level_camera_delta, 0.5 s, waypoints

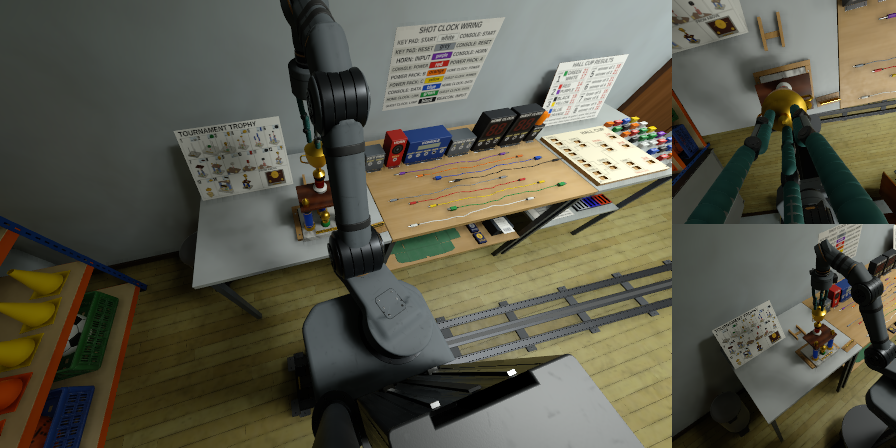R -59 416 583, 0 100 0, 71 0 70, 29. Base. Head -17 56. Camera 1564, 0 83 56, 100 0 0

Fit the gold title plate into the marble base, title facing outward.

R501485500500500500502 B500500500
